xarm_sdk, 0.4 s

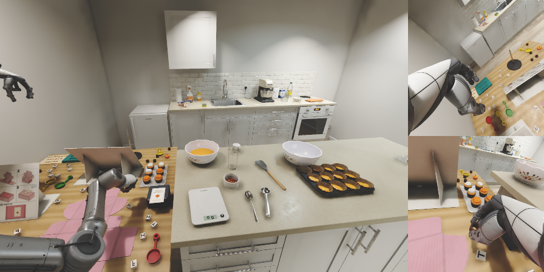R 701 -361 96, 18 33 -93, 87 -49 -1, 17, tips 16 34 134, 25 67 135, 7 68 135, -11 47 60. L 803 134 609, 0 0 -100, -100 0 0, 61, tips 12 -12 134, 26 -89 136, 7 -90 135, -11 -43 71. Base. Camera -62 -839 779, 91 3 -41, 3 -100 -1
right.set_servo_cartesian([700.6, -360.7, 96.2, -179.5, -22.2, 60.7])
right.set_gripper_position(142)
right.move_thumb(15.9, 34.0, 133.7)
right.move_index(25.4, 66.6, 135.1)
right.move_middle(6.9, 68.4, 134.7)
right.move_ring(-11.1, 47.0, 60.0)
left.set_servo_cartesian([802.5, 134.4, 608.7, 179.9, 0.1, -90.0])
left.set_gripper_position(500)
left.move_thumb(12.3, -12.4, 134.0)
left.move_index(25.5, -89.3, 135.5)
left.move_middle(6.8, -89.8, 135.4)
left.move_ring(-11.0, -43.4, 71.5)
base.move(0.0, 0.0, 0.0)

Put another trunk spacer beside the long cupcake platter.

right.set_servo_cartesian([777.4, -340.5, 53.0, -179.7, -22.8, 80.1])
right.set_gripper_position(19)
right.move_thumb(15.9, 51.3, 127.6)
right.move_index(23.9, 58.4, 132.6)
right.move_middle(6.5, 59.2, 130.9)
right.move_ring(-10.8, 46.4, 60.3)
left.set_servo_cartesian([803.1, 134.2, 608.6, 179.8, 0.2, -90.0])
left.set_gripper_position(503)
left.move_thumb(12.0, -11.7, 134.1)
left.move_index(25.3, -89.1, 135.5)
left.move_middle(6.8, -90.0, 135.4)
left.move_ring(-10.5, -43.4, 71.6)
base.move(0.1, -0.2, 0.0)
